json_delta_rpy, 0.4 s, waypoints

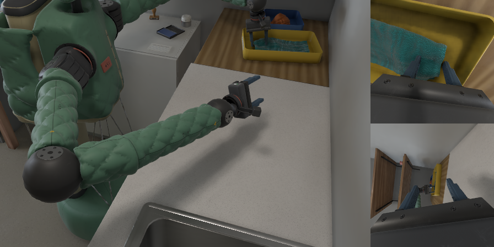R 738 -204 174, 59 80 -9, 28 -31 -91, 70. L 781 375 43, 21 1 -98, -98 -2 -21, 55. Base. Camera 609 -1155 840, -9 74 -66, 99 13 2

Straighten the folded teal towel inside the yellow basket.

{"right": {"position": {"x": -0.2, "y": -0.2, "z": 0.0}}, "left": {"position": {"x": -0.1, "y": -0.5, "z": -16.6}, "rotation": {"roll": -0.2, "pitch": 0.7, "yaw": 0.1}}, "base": {"forward": 0.0, "left": 0.1, "turn_left": 0.0}}
